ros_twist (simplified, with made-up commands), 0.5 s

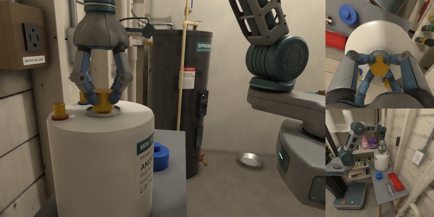R 549 222 289, 0 0 -100, 13 99 0, 37, tips 0 -27 155, 26 0 156, 0 28 157, -30 0 157. Camera 262 591 399, 36 -89 -29, -92 -38 4

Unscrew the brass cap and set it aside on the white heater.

twist: {linear: {x: 0.000, y: 0.000, z: -0.001}, angular: {x: 0.00, y: -0.01, z: 2.01}}
gripper: {position: 0.022}
thumb: {thumb_x: 0.000, thumb_y: 0.000, thumb_z: 0.000}
index: {index_x: 0.000, index_y: 0.000, index_z: 0.000}
middle: {middle_x: 0.000, middle_y: 0.000, middle_z: 0.000}
ring: {ring_x: 0.000, ring_y: 0.000, ring_z: 0.000}
